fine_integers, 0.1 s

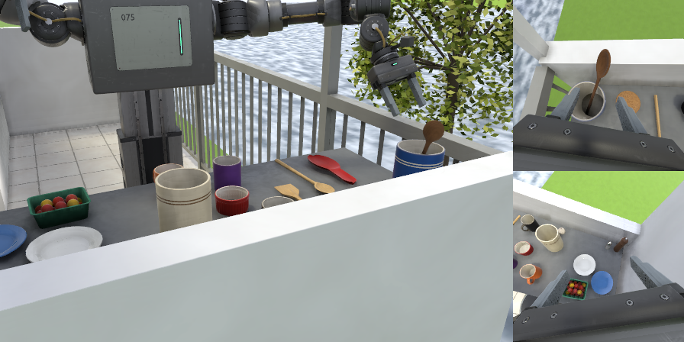R 382 -351 1330, 65 8 -76, 47 -83 31, 110. L 582 534 1110, 61 15 -78, -5 -97 -22, 66. Camera 1435 -229 1396, -85 35 -39, 38 92 0
38190,-35051,133044,26922,8663,10330,11000,58171,53422,111015,-27821,1812,-9471,6628

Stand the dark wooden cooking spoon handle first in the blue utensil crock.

done
